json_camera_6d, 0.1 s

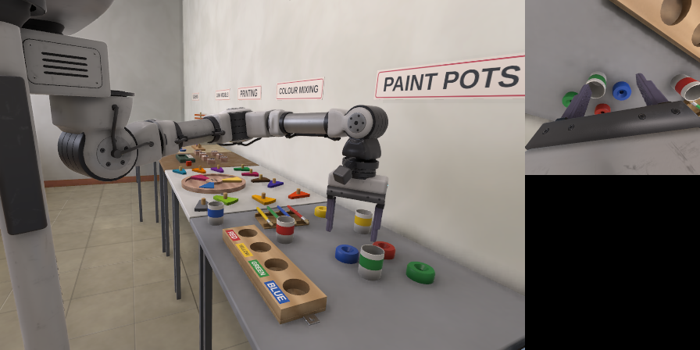R 188 116 604, -5 97 23, -90 -15 41, 80. Base. Camera 1130, 5 -97 -23
{"arm": {"position": [0.188, 0.116, 0.604], "rotation": [-0.433, 0.184, -0.882, -0.900, -0.147, 0.411], "gripper": 0.080}, "base": [0.000, 0.000, 0.000]}

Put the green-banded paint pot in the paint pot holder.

{"arm": {"position": [0.228, 0.121, 0.607], "rotation": [-0.433, 0.190, -0.881, -0.900, -0.139, 0.413], "gripper": 0.082}, "base": [0.000, 0.000, 0.000]}
